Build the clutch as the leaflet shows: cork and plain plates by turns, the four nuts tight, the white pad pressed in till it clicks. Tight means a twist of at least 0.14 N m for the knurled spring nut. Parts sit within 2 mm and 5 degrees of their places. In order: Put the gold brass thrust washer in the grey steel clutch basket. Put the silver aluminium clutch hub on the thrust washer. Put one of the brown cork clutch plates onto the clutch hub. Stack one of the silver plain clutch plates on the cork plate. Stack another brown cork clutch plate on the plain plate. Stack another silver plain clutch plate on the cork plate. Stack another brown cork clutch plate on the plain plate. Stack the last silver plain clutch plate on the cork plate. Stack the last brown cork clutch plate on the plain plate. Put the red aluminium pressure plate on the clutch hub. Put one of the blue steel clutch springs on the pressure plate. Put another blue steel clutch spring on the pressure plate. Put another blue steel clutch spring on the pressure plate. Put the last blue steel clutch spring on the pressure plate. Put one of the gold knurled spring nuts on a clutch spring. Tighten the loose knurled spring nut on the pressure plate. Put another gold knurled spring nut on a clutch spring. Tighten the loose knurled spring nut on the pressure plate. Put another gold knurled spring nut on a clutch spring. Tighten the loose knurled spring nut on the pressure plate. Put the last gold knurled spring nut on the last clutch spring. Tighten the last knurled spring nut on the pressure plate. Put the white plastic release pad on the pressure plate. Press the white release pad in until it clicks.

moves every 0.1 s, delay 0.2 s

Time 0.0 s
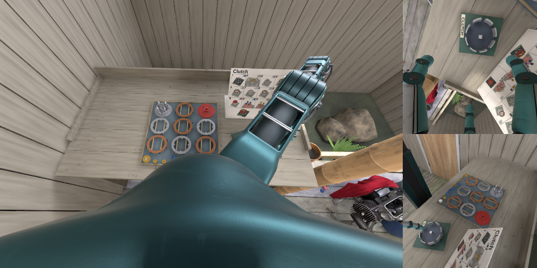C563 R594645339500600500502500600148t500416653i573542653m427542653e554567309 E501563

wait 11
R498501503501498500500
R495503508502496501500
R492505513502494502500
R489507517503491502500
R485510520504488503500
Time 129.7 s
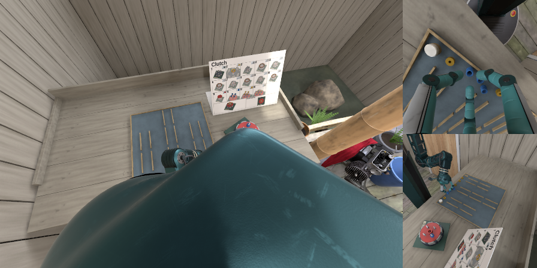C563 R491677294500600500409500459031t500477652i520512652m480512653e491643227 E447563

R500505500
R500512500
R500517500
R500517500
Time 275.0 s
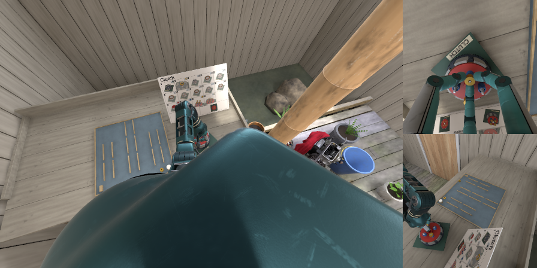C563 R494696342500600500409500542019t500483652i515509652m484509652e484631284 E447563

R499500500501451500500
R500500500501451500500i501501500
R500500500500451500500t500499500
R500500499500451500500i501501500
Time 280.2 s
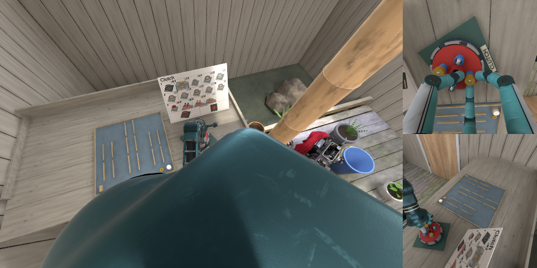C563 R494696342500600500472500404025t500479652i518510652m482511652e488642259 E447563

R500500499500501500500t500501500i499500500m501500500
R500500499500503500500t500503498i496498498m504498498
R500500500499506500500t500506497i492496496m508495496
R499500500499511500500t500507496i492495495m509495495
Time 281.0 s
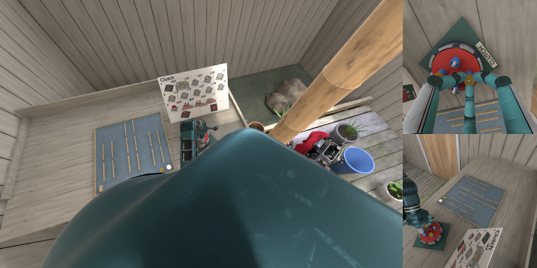C563 R494696342500600500445500417016t500483652i514508651m486508652e487641260 E447563

R500499500500547500500t500508497i492495496m509494496
R500499500500547500500t500508496m510494495
R500500500500547500500
R500500500499546500500
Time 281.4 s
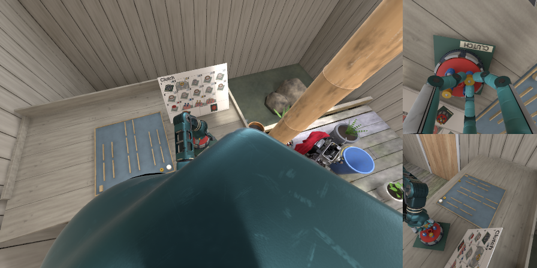C563 R494696341499600500404500473016t500483652i513508651m485509652e485639269 E447563

R500499500499546500500
R500499500499544500500
R500499500499527500500
R501499500500510500500
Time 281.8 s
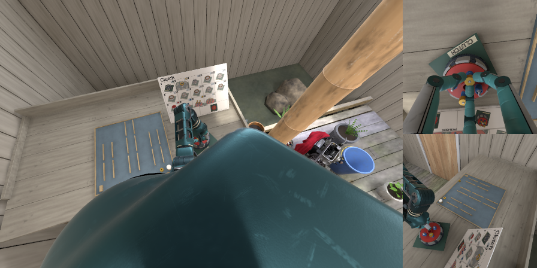C563 R494696341500600501409500541016t500484652i513508651m485508652e484633281 E447563

Rt500506498i493496497m508495496
Rt500504498i495497497m506496497
R500499500500499500500m505497497
R500500500500498500500t500502499i498499499m502499499
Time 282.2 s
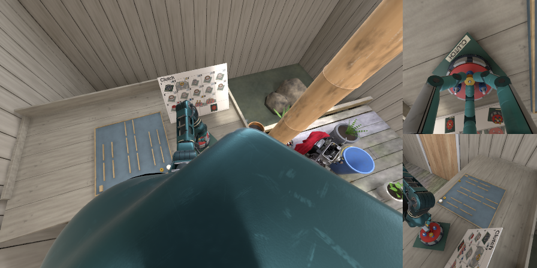C563 R494696342500600500417500555016t500483652i514508652m485508652e484630286 E447563

R500500500500494500500t500500499i501500500m499500500
R500500499500478500500t500499500
R500500499500460500500t500498500i501501500m498501500
R500500499500451500500t500498500i501501500
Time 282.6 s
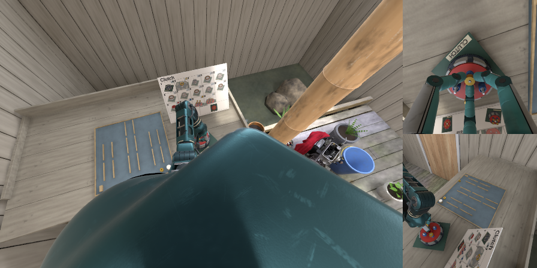C563 R494696342500600500412500548019t500482652i515509652m485509652e484631285 E447563

R500500500500450500500
R500500500500450500500i501501500
R500500499501450500500t500499500i502501500m499501500
R500500499501450500500
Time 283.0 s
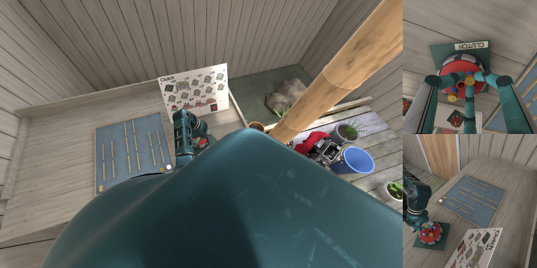C563 R494696342500600499402499479022t500480652i516509652m483510652e484637274 E447563

R500500499501451500500
R500500499500451500500t500499501
R500500500500454500500
R501500501501471500500
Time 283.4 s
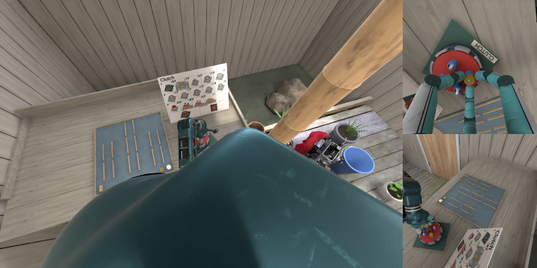C563 R494696341500600499443499418025t500480652i518510652m482510652e486641263 E447563

R501500500501489500500
hold
hold
R500500500500501500500t500503500i499499501m502499501
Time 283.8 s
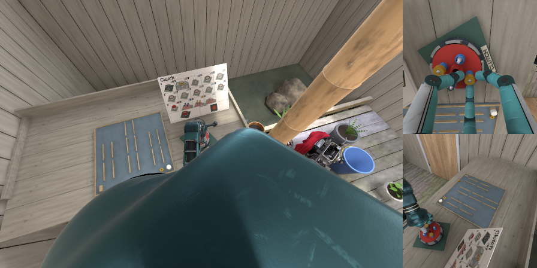C563 R493696342500600500475500403025t500479653i518510652m482510652e488642259 E447563

Rt500505500i497498501m504498501
R500500500500501500500t500505500i496498500m504498500
R500500500500503500500t500502499i498499499m503498499
R500500499500506500500t500504498i495497497m506497497
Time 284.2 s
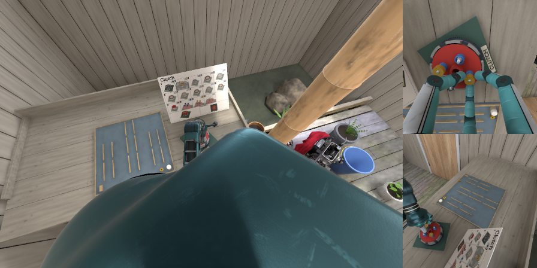C563 R494696342500600500475500403021t500482653i516509653m484509653e488642259 E447563

R500500499500511500500t500508496i491495495m510494494
R500500499500526500500i491495495m510494494
R500500500499540500500t500508496
R500499500500547500500
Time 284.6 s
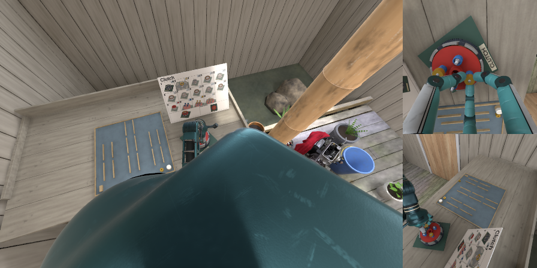C563 R494696341500600500461500408016t500483652i514508651m486508652e488642259 E447563

R500499500500548500500
R500499500500548500500
R500499500500548500500
R500499500500548500500
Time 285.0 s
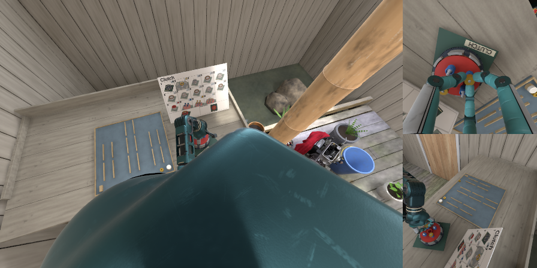C563 R494696341499600500411500454016t500483652i514508651m486508652e485640266 E447563

R500499500499547500500
R500499500499547500500
R500499499499545500500
R500499499499528500500
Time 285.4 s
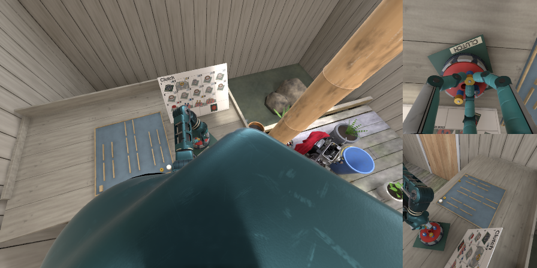C563 R494696342500600501403500524016t500483652i514508651m486508652e484634278 E447563

hold
R501499499500501500500
hold
R500499499t500506497i495496497m507495496
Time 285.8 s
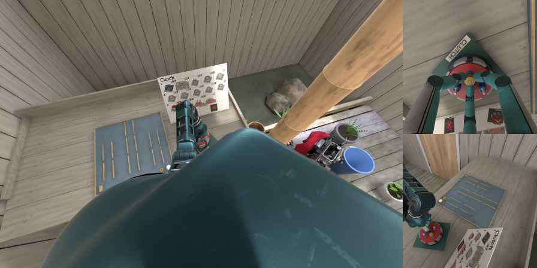C563 R494696341500600500416500555016t500484652i514508651m486508652e484630286 E447563

R500499499500499500500t500502499i498499499m502498499
R500499499500494500500t500499500i501500500m499500500
R500499499500477500500t500499500
R500500499500460501500t500498500i501501500m499501500
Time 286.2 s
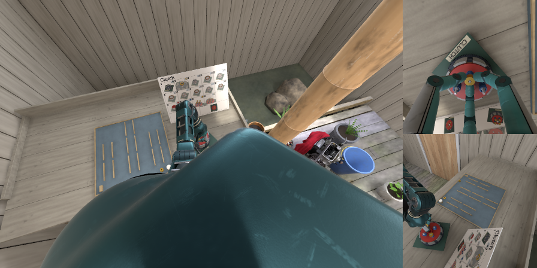C563 R494696341500600500416500554017t500483652i515508651m485509652e484630286 E447563

R500500499500452500500t500498500
R500500500501450500500i501501500
R500500500501450500500m500500499
R500500500501450500500
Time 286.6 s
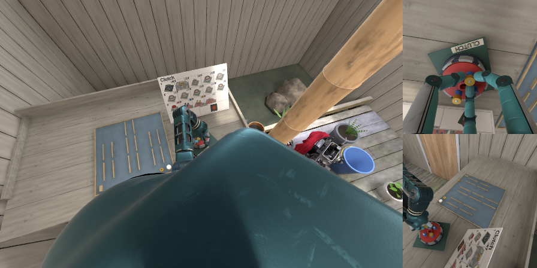C563 R494696342500600499400500498021t500481652i516509652m483510652e484635278 E447563

R500500500501450500500
R500500500501450500500
R500500499501450500500
R500500500501453500500t500499500i501500500m499501501
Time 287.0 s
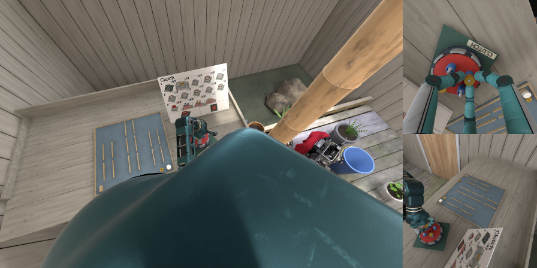C563 R494696342500600499429499430022t500480652i517510652m484509651e486640265 E447563

R501500501501471500500
R501500501501489500500
R500500500500498500500m499501500
Ri501501500
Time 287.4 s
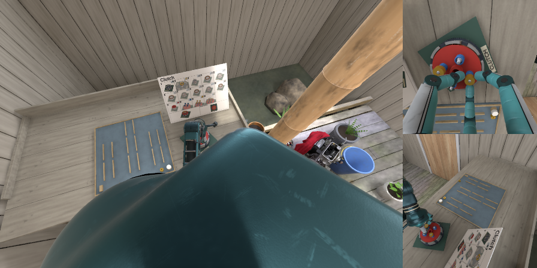C563 R494696342500600500475500403024t500479652i517510652m483510652e488642259 E447563

Rt500502500i499499500m502499500
R500500499t500504501i497498501m504498501
R500500499500501500500
Rt500505500i496498500m505497500
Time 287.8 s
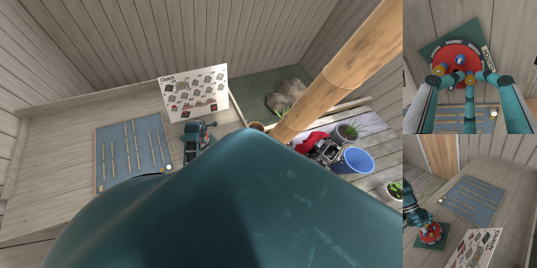C563 R494696342500600500476500403023t500480652i517510652m483510652e488642259 E447563

R500500500500502500500t500500499i495497500m502499499
R500501500500506500500t500505498i495497498m506496497
R500501499500512500500t500513493i485492491m516491490
R500500499499526501500t500517492i481489487m521488487
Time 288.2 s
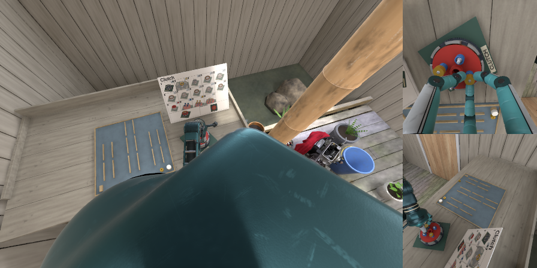C563 R494696342500600500473501404018t500482653i514508653m485509653e488642258 E447563

R500500500499540501500
R500500500500547500500t500518491i480489487m522487486
R499500500500548499500t500520490i478487485m524486484
R499499500500548499500t500522488i476486482m527484481
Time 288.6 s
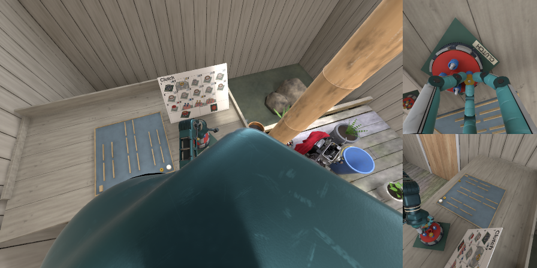C563 R494696341499600500433499425015t500484652i513507652m486508652e487641261 E447563

R500499500500548500500m526484481
R500500500499548500500i476486483
R500499500499548500500t500516492i482490489m520488488
R500499500500548500500
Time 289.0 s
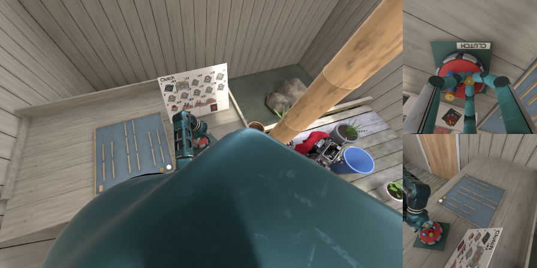C563 R494696341500600501401500488014t500484652i513507652m486508652e484638272 E447563

R501499500500545500500t500515492i483490489m519488488
R501499500499528500500m519488488
Rt500516492i481489488m521487487
Rt500518491i479488486m523486485
